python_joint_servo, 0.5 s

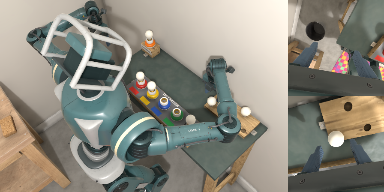R joints 80 32 -84 84 -99 89 -129, 523 -159 108, 0 -1 -100, 1 -100 1, 61. L joints 122 98 -111 118 -89 101 -147, 315 455 202, 1 0 -100, 22 -97 0, 80. Torso joints 394. Base. Camera -130 -609 1195, 30 50 -81, 76 -64 -11
right.servo_j([1.395, 0.566, -1.473, 1.463, -1.724, 1.560, -2.257])
right.gripper.move(0.061)
left.servo_j([2.128, 1.719, -1.931, 2.056, -1.554, 1.769, -2.562])
left.gripper.move(0.080)
torso.move(0.394)
base.move(0.000, 0.000, 0.000)

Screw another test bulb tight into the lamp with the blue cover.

right.servo_j([1.342, 0.556, -1.498, 1.437, -1.765, 1.499, -2.265])
